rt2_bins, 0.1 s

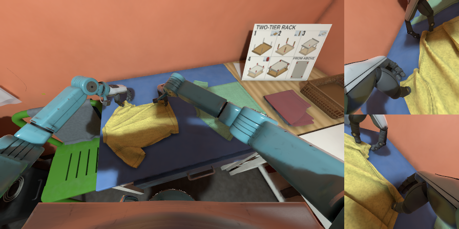R 604 45 805, 1 1 -100, 92 39 2, 38, tips 15 20 125, 21 73 126, 4 74 126. L 597 251 804, 2 -2 -100, -84 55 -3, 31, tips 15 -24 124, 21 -70 125, 4 -70 125. Base. Head 0 55. Camera 154 0 1315, 57 0 -82, 0 -100 0

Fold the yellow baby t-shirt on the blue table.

0 128 128 126 128 128 128 153 128 128 128 128 128 128 128 128 128 128 128 126 128 128 128 173 128 128 128 128 128 128 128 128 128 128 128 128 128 128
